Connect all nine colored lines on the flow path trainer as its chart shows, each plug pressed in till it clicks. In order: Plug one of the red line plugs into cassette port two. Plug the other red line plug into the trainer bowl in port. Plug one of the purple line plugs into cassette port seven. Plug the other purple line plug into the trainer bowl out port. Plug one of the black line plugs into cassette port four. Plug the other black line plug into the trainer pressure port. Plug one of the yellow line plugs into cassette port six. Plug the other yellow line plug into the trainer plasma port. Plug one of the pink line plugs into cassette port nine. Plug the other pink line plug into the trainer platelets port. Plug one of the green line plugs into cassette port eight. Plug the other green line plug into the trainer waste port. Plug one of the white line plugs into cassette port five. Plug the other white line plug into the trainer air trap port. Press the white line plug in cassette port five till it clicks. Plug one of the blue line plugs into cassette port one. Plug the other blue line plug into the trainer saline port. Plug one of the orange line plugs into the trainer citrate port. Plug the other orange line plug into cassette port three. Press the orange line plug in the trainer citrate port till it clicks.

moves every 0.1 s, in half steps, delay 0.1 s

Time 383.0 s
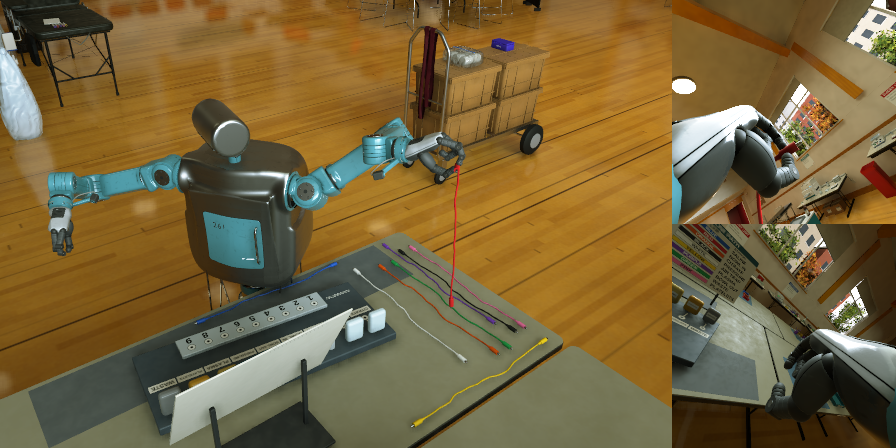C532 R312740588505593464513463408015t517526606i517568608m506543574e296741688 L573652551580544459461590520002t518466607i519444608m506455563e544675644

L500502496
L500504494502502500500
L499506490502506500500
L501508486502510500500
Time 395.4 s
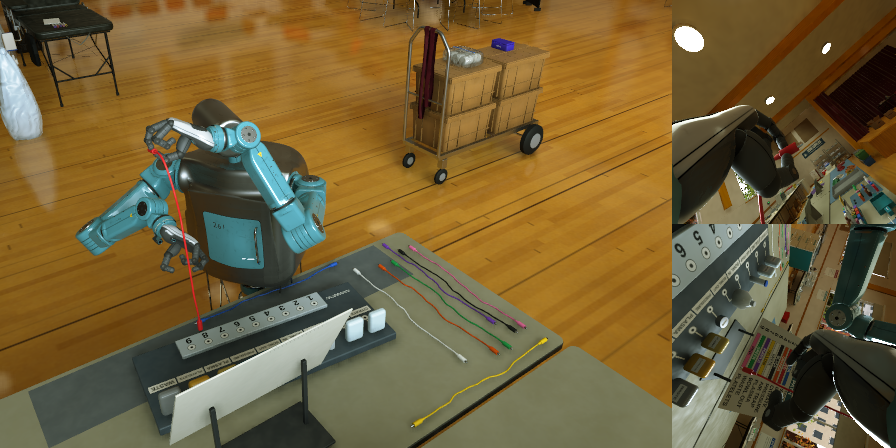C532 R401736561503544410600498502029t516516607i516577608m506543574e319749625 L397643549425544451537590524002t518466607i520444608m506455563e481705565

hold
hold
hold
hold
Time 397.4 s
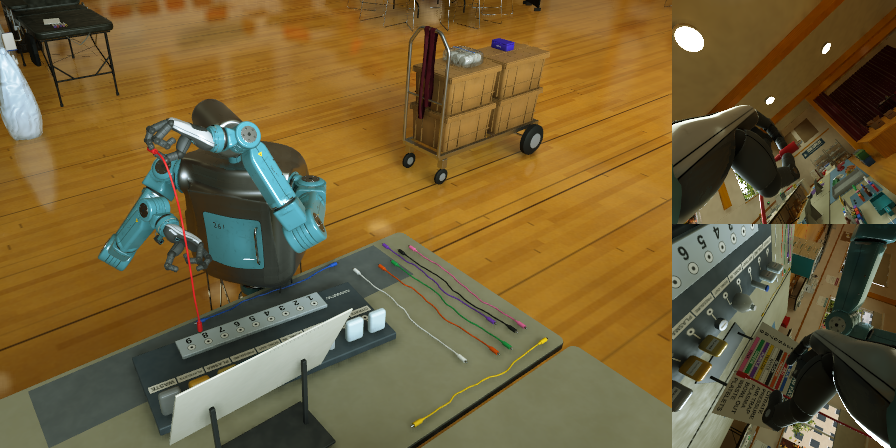C532 R403735562505543410600500505029t516516607i516577608m506543574e334765624 L397643549425544451537590524002t519466607i520444607m506455563e481704565

Re596546503
Re601536505 L500500500
Re584524504
hold
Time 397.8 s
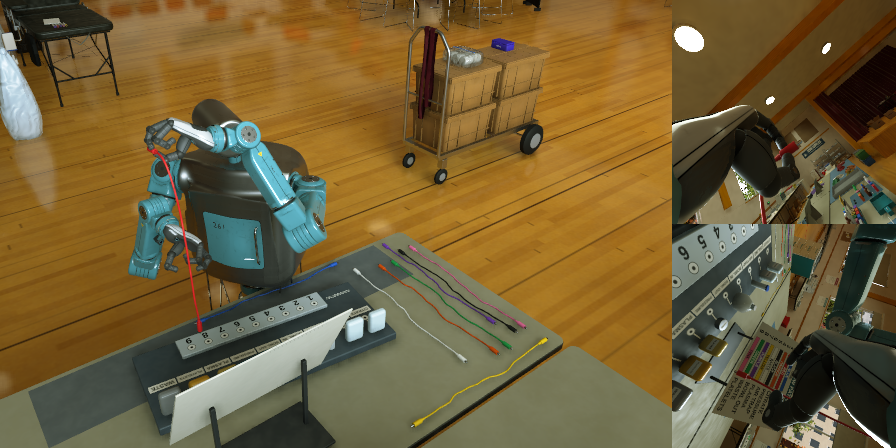C532 R403736562505543410600500505029t516516607i516577608m506543574e354775625 L397643549425544451537590524002t519466607i520444607m506455563e481704565

hold
hold
hold
hold
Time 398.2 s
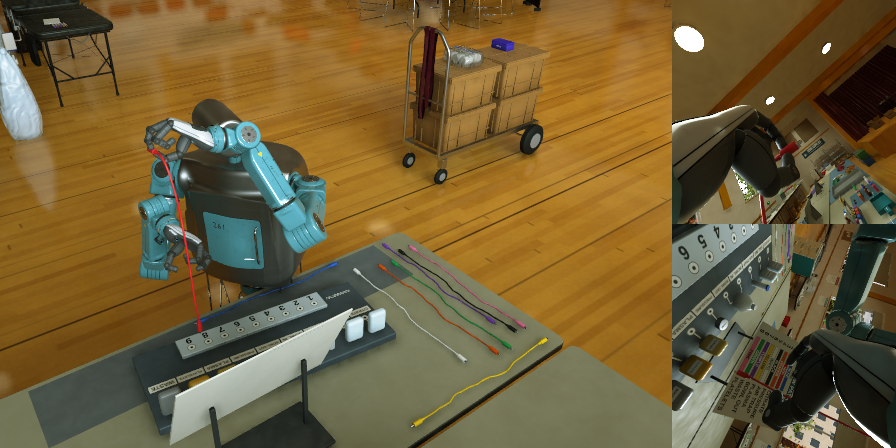C532 R403736562504543410600500505029t516516607i516577608m506543574e360776626 L397643549425544451537590524002t519466607i520444607m506455563e481704565

hold
hold
hold
hold
hold
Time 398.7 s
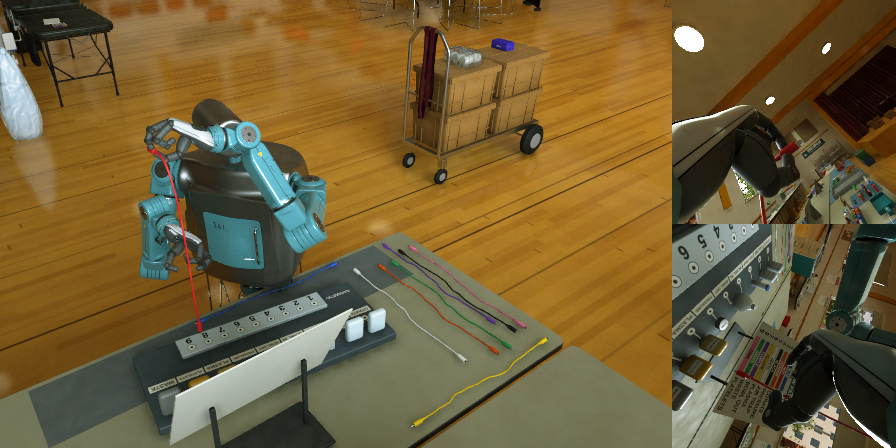C532 R403735562504543410600500505029t516516607i516577608m506543574e360776626 L397643549425544451537590524002t519466607i520444607m506455563e481704565

R505508490e490500503
R511520479e474500506
R517536463e462498507
R523548448e460496505
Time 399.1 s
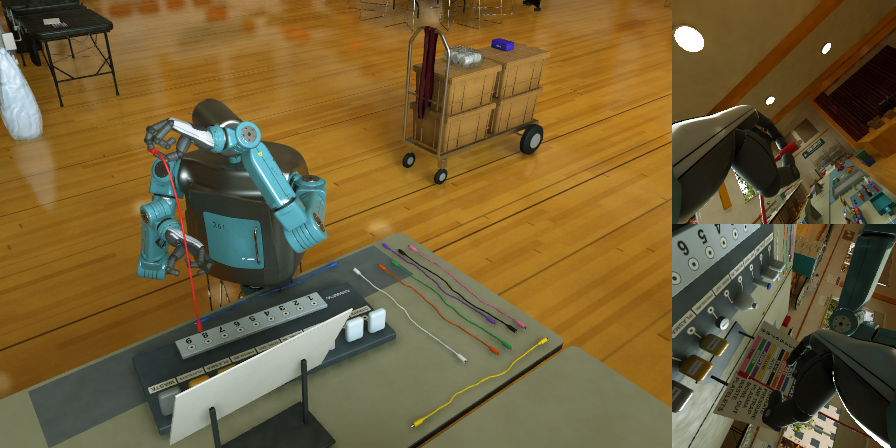C532 R404738559504543410600500505029t516516607i516577608m506543574e357776626 L397643549425544451537590524002t519466607i520444607m506455563e481704565

R528556438e456488501
R528556438e456480495 Lt500493496i500506497
R523546450e463478490
R516532465e475484492
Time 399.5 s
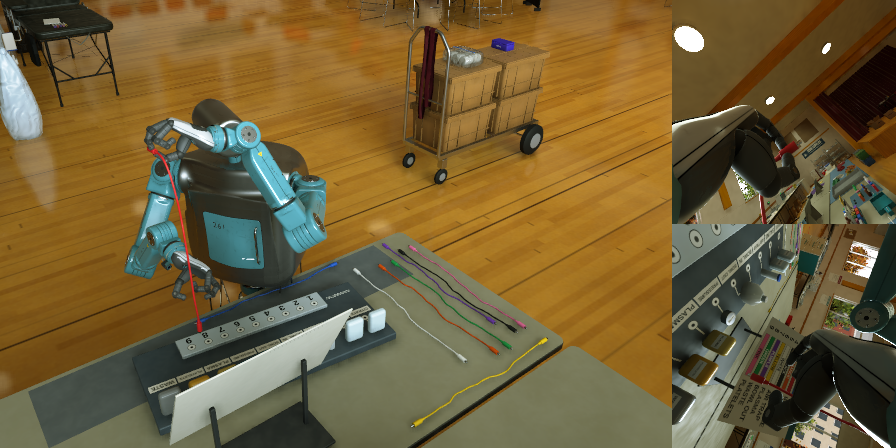C532 R410749547504543410600500504029t516516607i516577608m506543574e348773626 L397643549425544451537590524002t519466607i519444607m506455563e481704565

R509518481e488490495
L500500500
hold
hold
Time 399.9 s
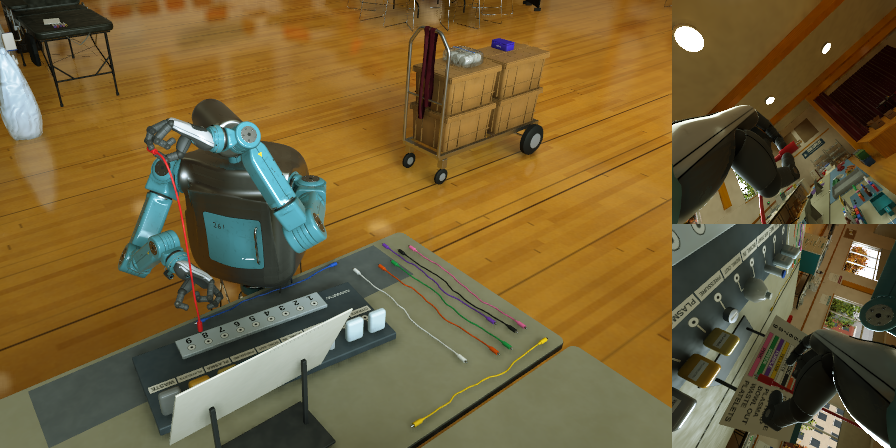C532 R412753543504543410600500505029t516516607i516577608m506543574e345771625 L397643549425544451537590524002t519466607i519444607m506455563e481704565

hold
hold
hold
hold
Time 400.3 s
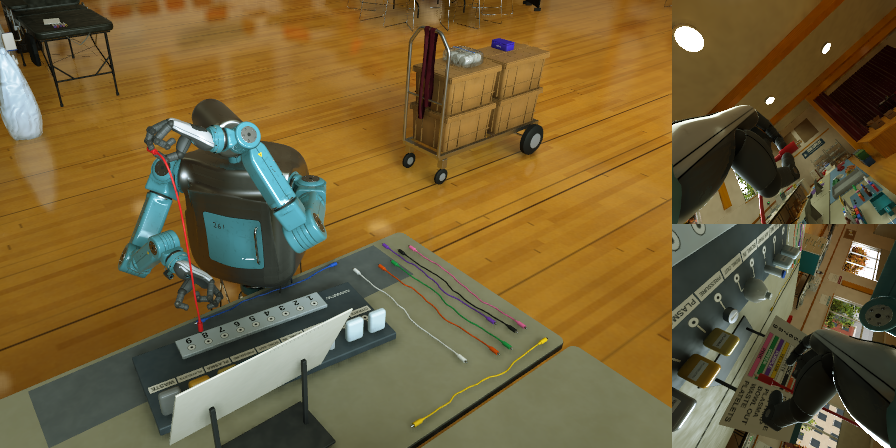C532 R412753543504543410600500505029t516516607i516577608m506543574e345771625 L397643549425544451537590524002t519466607i519444607m506455563e481704565

hold
hold
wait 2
R500500498
R503508488e494490494
